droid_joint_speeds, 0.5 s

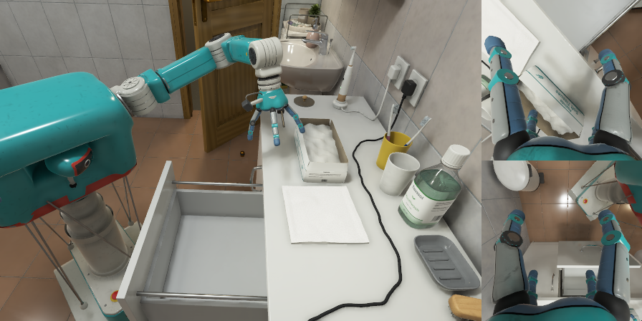R joints 123 72 -68 113 130 -105 -14, 349 -204 1028, 0 0 -100, 0 100 0, 126, tips 0 -73 123, 72 0 123, 0 72 123, -72 0 123. L joints 98 100 -70 98 -76 87 -114, 482 476 959, 31 -3 -95, -69 -70 -20, 126, tips 0 73 123, 92 0 112, 0 -73 123, -95 0 110. Torso joints 249. Camera 883 -46 1402, -55 53 -64, 68 73 2

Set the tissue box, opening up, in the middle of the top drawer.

[0.00, 0.00, 0.00, 0.00, 0.00, 0.00, 0.00, 0.00, 0.000, 0.000, 0.000, 0.000, 0.000, 0.000, 0.000, 0.000, 0.000, 0.000, 0.000, 0.000, 0.09, -0.17, -0.19, -1.08, 0.14, 0.11, -0.90, 0.00, 0.000, 0.000, 0.000, 0.000, 0.000, 0.000, 0.000, 0.000, 0.000, 0.000, 0.000, 0.000, -0.001]
